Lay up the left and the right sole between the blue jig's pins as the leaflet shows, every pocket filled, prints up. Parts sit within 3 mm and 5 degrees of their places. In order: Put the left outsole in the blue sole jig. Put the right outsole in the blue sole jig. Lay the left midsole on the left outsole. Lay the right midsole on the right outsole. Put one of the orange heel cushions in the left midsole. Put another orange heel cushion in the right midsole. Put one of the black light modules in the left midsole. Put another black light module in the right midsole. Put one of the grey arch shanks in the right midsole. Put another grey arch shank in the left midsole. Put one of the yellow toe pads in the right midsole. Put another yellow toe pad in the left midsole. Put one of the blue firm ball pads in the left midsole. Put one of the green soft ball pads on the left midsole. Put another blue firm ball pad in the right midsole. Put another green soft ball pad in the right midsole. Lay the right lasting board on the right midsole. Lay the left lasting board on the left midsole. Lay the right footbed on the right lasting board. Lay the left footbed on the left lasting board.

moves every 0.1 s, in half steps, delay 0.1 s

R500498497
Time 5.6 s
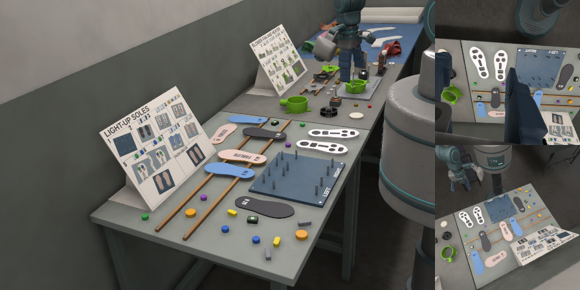C528 R596628584500600499432499426090e609480540

E510508
E534526
E560547
E575559
E566552
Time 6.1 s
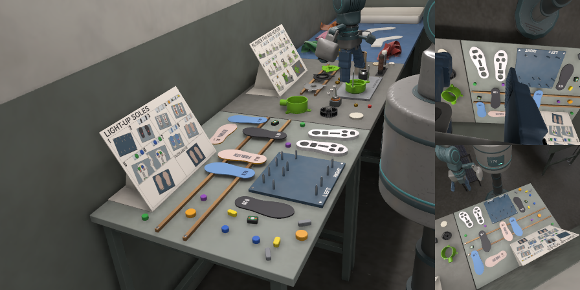C528 R596628584500600499432499426090e609480540

hold
hold
hold
hold
hold
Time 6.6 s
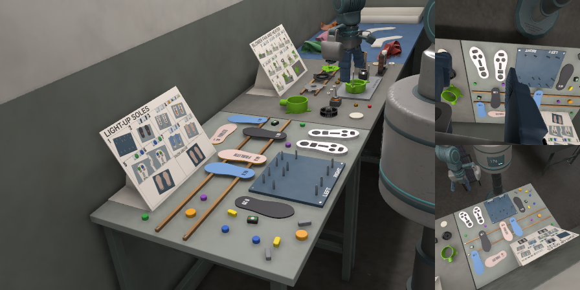C528 R596628584500600499432499426090e609480540

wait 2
B501498500
B507489500
B515476500
B522465500
B527457500
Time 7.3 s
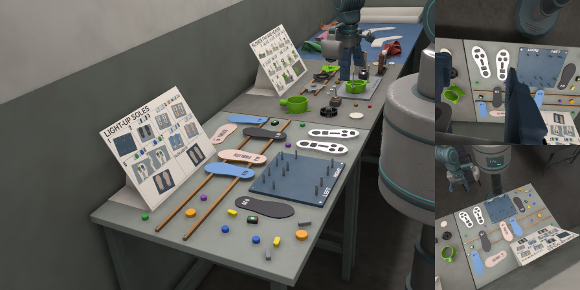C528 R597628589500600500432500426090e610481546

B529454500
B527457500
B522465499
B514476499
B506490500
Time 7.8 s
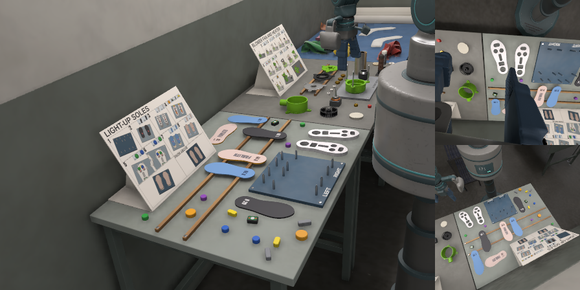C528 R603629617500600498432499427090e615480572

hold
hold
hold
hold
hold
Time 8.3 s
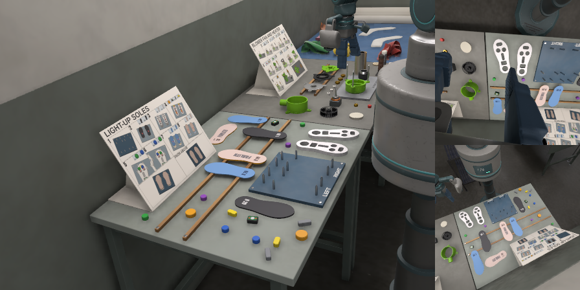C528 R603628618500600499432499426090e615480574

hold
hold
hold
hold
R479486486500498500500
